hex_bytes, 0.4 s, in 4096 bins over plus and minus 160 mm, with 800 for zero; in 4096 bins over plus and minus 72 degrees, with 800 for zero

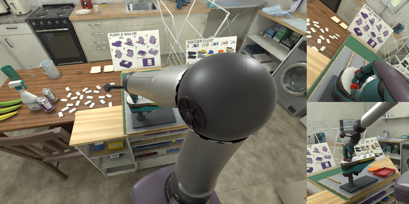R -92 525 471, 1 100 -1, -10 1 100, 9, tips 16 34 124, 24 60 126, 6 56 125, -10 41 57, -21 41 52. Base. Camera 754, 0 76 65, 100 0 0

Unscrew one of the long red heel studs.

8008008008028015E0FFF8008008008008008008008008008008008007FA80D7F7800800800
